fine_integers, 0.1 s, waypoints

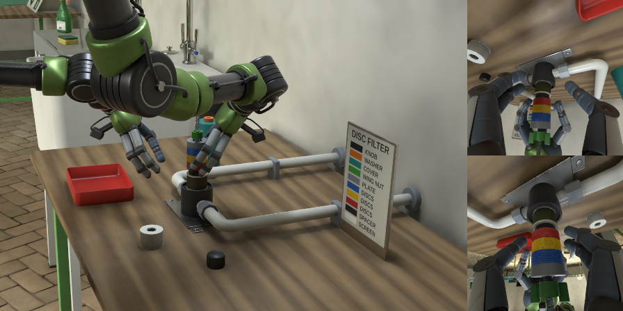R 476 24 120, -45 31 -84, -57 -82 0, 60, tips 0 -39 146, 12 38 146, -12 38 147. L 407 90 111, 38 -38 -85, 71 71 0, 63, tips 0 41 145, 12 -40 147, -12 -40 146. Base. Camera -310 -1112 594, 58 75 -32, 80 -60 3
47592,2412,12025,-27334,8508,8030,5950,0,-3859,14586,1152,3784,14625,-1151,3818,14673,40738,9024,11068,9968,24102,-2887,6344,0,4063,14530,1152,-3972,14650,-1151,-4010,14643,0,0,0

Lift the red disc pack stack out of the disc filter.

47553,2454,11816,-27243,8533,8063,5991,0,-3888,14588,1152,3886,14644,-1151,3869,14637,40797,9017,11034,9879,24114,-2874,6321,0,4092,14532,1152,-3934,14676,-1151,-4047,14646,7,24,0
